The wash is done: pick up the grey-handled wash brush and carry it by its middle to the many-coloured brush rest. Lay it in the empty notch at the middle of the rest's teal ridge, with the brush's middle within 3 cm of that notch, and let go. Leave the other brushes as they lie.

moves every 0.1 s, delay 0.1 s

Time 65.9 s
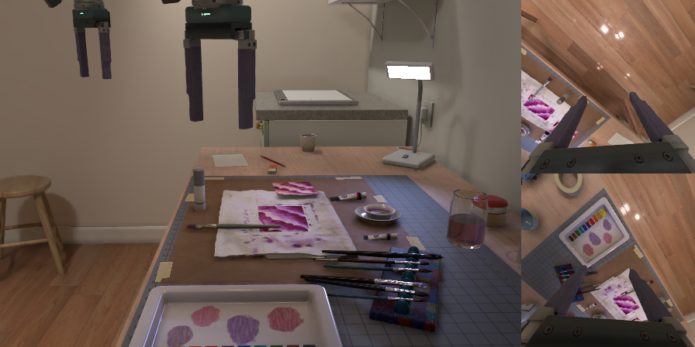C516 R486529408500600500423500564080e473472354 L405524529500600500423500564080e365460491

hold
L500501500
R500499500e501503500 L500504500e500504500
Re502507500 L500508500e500508500
Re504510500 L500512500e500512500
Re505512500 L500514500e500515500
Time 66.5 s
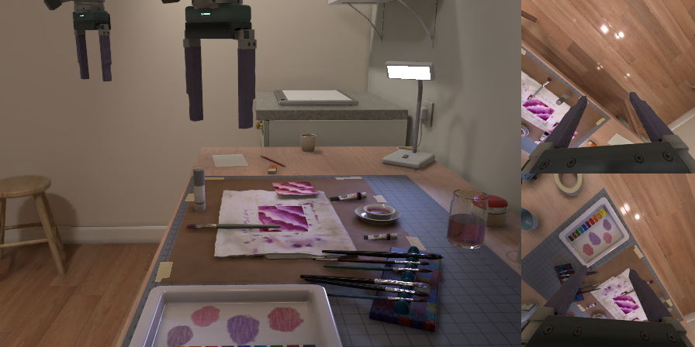C516 R486529408500600500423500564080e473473354 L405525529500600500423500564080e365461491

Re505514501 L500517500e500518500
Re506516502 L500519500e500519500
Re506517503 L500520500e500521500
Re506518503 L500520501e500521500
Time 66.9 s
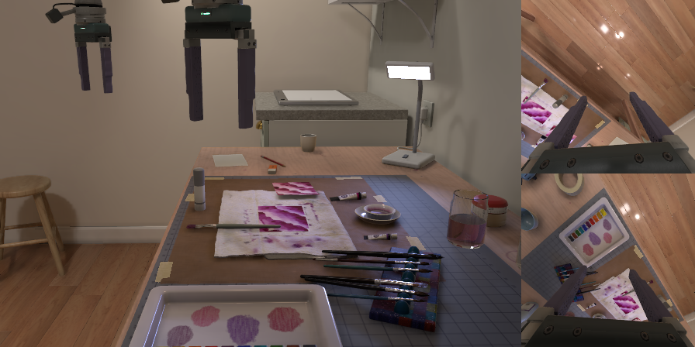C516 R486529408500600500423500564080e475478354 L405533529500600500423500564080e365468491

Re506517504 L500520500e500520500
Re506516504 L500519500e500519500
Re505514504 L500517500e499517500
R500501500e505512504 L500514500e500514500
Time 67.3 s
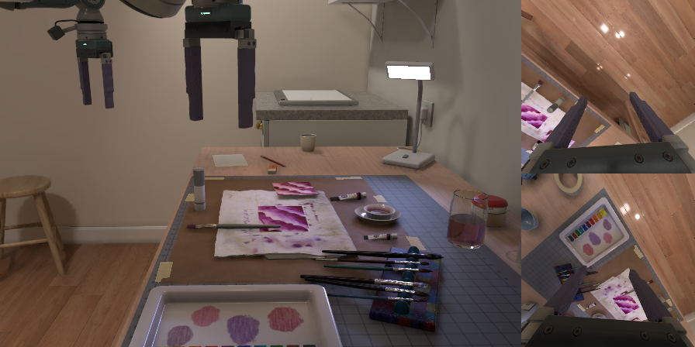C516 R486529408500600500423500564080e477486356 L405541529500600500423500564080e365477491

Re504508503 L500510500e500510500
L500506500e500506500
hold
hold
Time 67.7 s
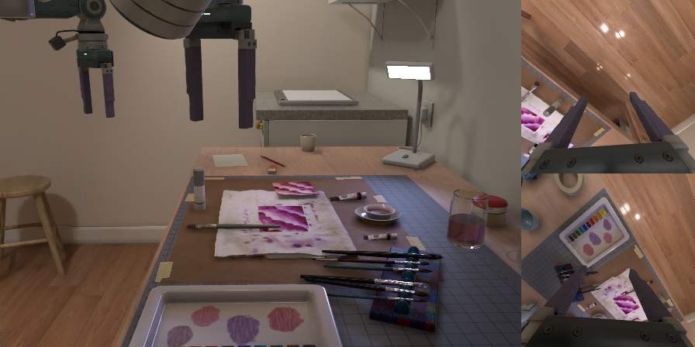C516 R486529408500600500423500564080e479489357 L405545529500600500423500564080e365481491

R500500501500501500460
R500501506501504498460e504498503
R500501512502508497460e507497506
R500500522502511496500e509498517
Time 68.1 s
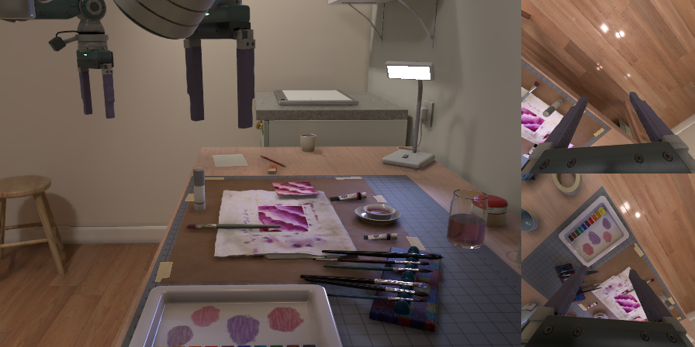C516 R486529410502600501426501567076e480489357 L405546529500600500423500564080e365482491

R500499533502514495461e510500529
R499500544503516494500e510501540
R499500550503517493500e509499547
R499500553504517493500e507495551
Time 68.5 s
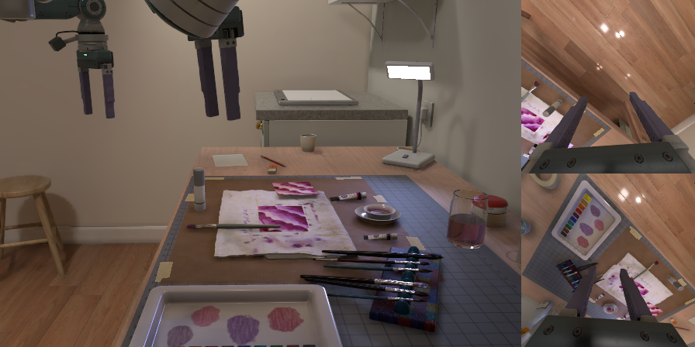C516 R485529425510599502441504581040e484489369 L405546529500600500423500564080e364482491

R499499554504518493500e503491551
R499500554504519493500e500488552
R499500555504519493500e496484552
R500500554504518493500e490484551
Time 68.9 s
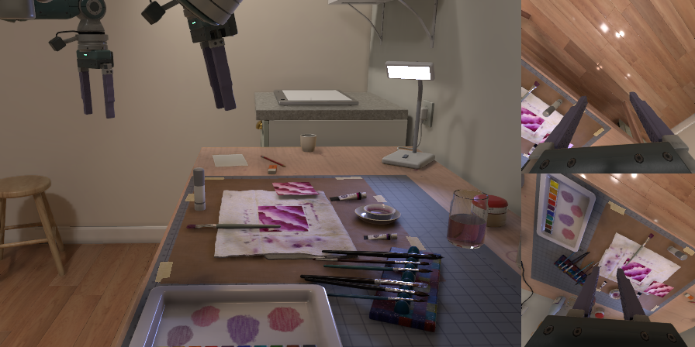C516 R485529447521598502465505594032e485486391 L405546529500600500423500564080e364482491

R499499553504518493500e481486550
R499499550504517493500
R498499546504516494500
R499500537504514494500
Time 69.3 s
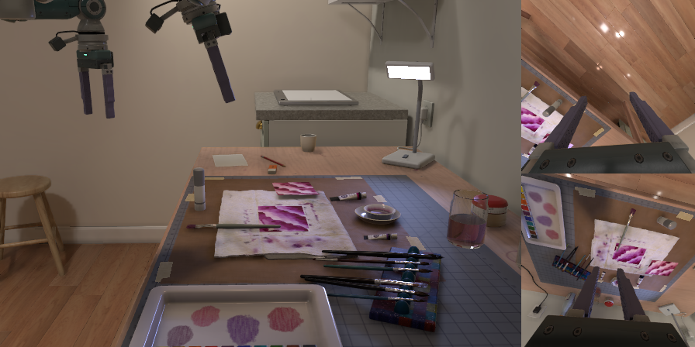C516 R485528468532595500490503599032e478479412 L405546529500600500423500564080e364482491

R499501529503512495500
R499501519502508497500
R498501512501504499500
R499501505
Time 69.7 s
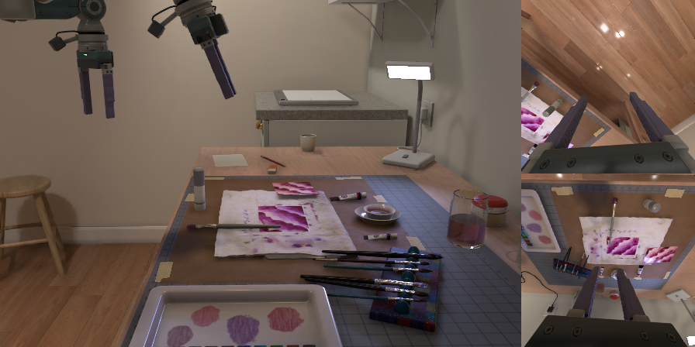C516 R485528479537593497506501600032e467473425 L405546529500600500423500564080e364482491

R499501502501500500500
hold
hold
hold
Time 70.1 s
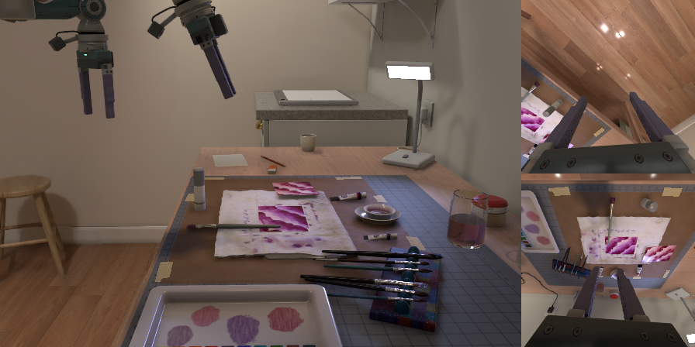C516 R485528480538593498506500600032e466473426 L405546529500600500423500564080e364482491

R500502500 L500501500
R500505500e500503501 L500505500e500504500
R500510500e500509501 L500510500e500510500
R500515500e500515501 L500516500e500516500
R500520500e499519500 L500520500e500520500
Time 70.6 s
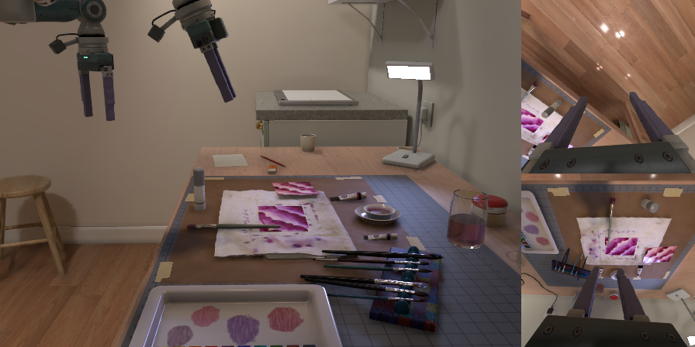C516 R485531480537593498506500600032e466474426 L405548529500600500423500564080e365484491

R500524500e499522500 L500524500e501522500
R500527500e498523500 L500527500e501523499
R500524500e499522500 L500524500e501522500
R499522500e499521500 L500522500e500521500
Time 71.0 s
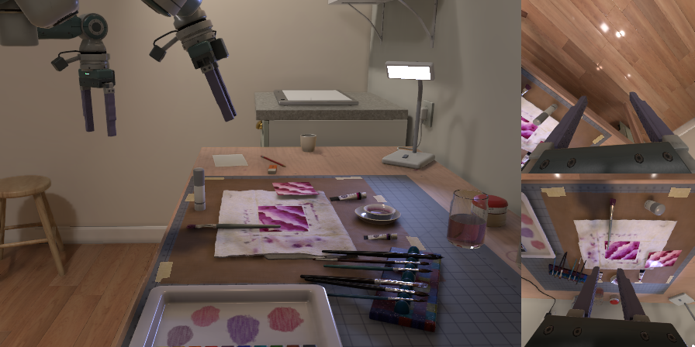C516 R485540480537593498506500600032e466483426 L405557529500600500423500564080e365492491

R500519500e500520500 L500519500e499520500
R500519500e500519501 L500520500e500520500
R500519500e500519501 L500520500e500520500
R500519500e500519501 L500519500e500520500
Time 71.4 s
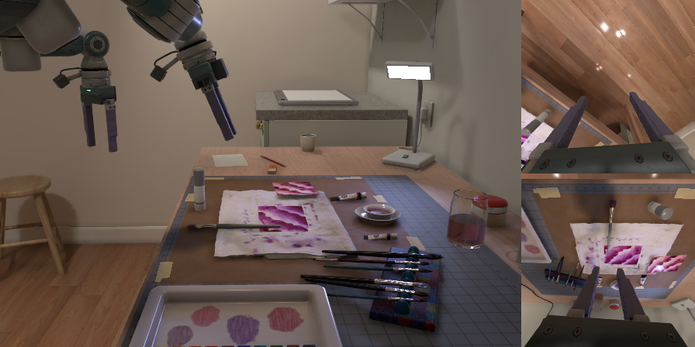C516 R485549480537593498506500600032e465492426 L405566529500600500423500564080e365501491

R500519500e500520500 L500518500e499520500
R500519500e500520500 L500519500e499520501
R500521500e500521500 L500521500e500521500
R500521500e500520501 L500520500e500521500
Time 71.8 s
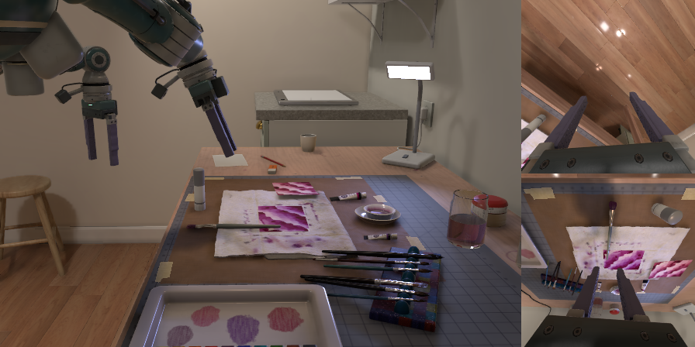C516 R485557480537593498506500600032e465500426 L405574529500600500423500564080e365509491

R500521500e499520501 L500521500e500521500
R500519500e500520500 L500520500e500520500
R500520500e500520500 L500521500e500520500
R500519500e500519500 L500519500e499520500
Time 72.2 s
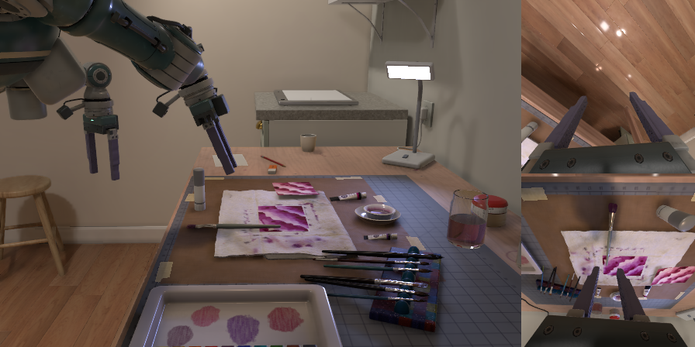C516 R485566480538593498506500600032e465509426 L405583529500600500423500564080e365518491

R500520500e500520501 L500520500e500520500
R500520500e500520500 L500519500e499520501
R500521500e500521500 L500521500e500521500
R500520500e500521500 L500520500e500521500
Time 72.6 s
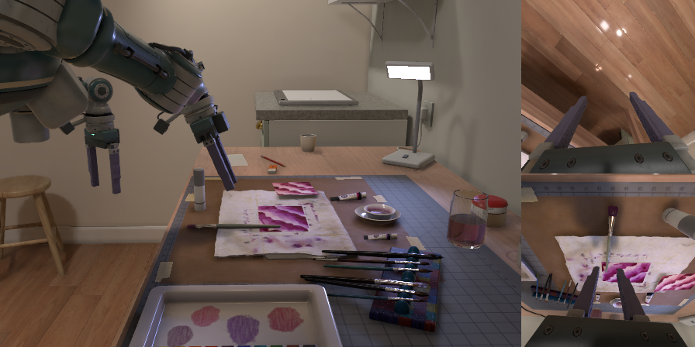C516 R485574480537593498506500600032e465517426 L405591529500600500423500564080e365526491

R500520500e500521500 L500520500e500521500
R500518500e501520500 L500518500e499520501
R500514500e502518500 L500514500e498518501
R500508500e501511501 L500508500e499512501
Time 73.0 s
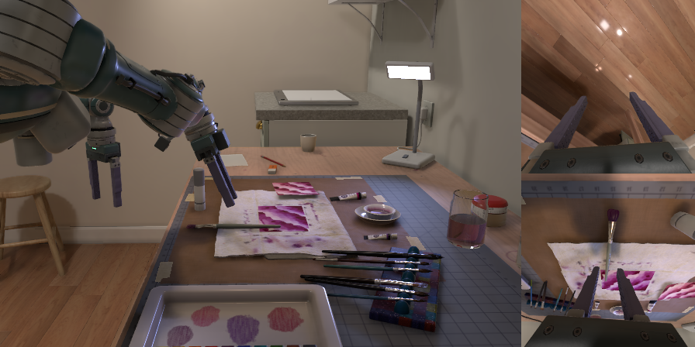C516 R485583480537593498506500600032e466526426 L405600529500600500423500564080e365535491

hold
hold
hold
hold
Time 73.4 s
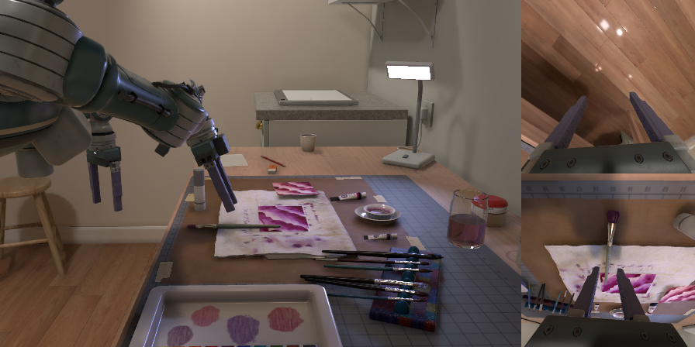C516 R485584480537593498506500600032e466528426 L405601529500600500423500564080e365538491

R500507500500500500493
R500512499 L500501500
R499517499
R500519500500501500500
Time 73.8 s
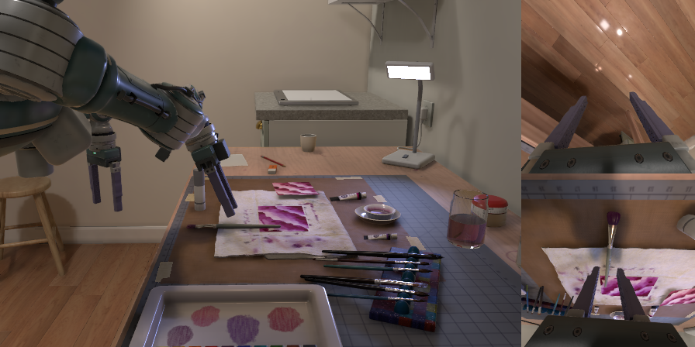C516 R485588480538593498506500600029e465529426 L405602529500600500423500564080e365538491

R500518500
R500514500
R500509500
R500505500
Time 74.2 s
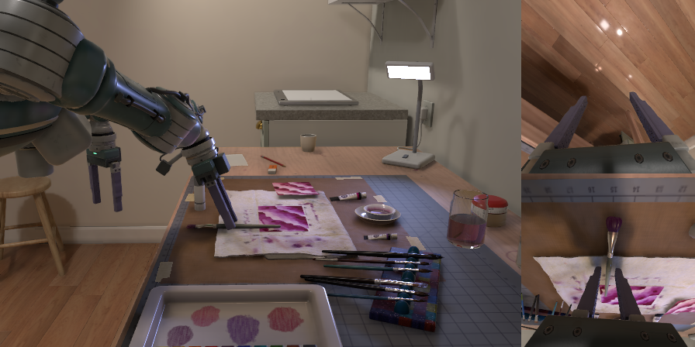C516 R485594480537593497507500600025e463531426 L405602529500600500423500564080e365538491

R500503500
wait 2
R500500500500500500490
R500500500500500500490
R500500500500500500490
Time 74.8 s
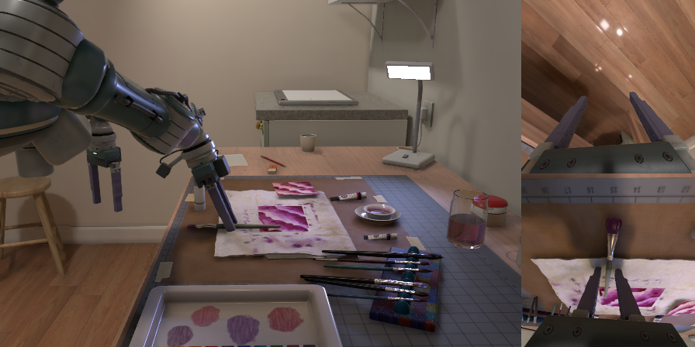C516 R485595480538593497507500600025e462531426 L405602529500600500423500564080e365538491

hold
R500500500500500500492
hold
hold
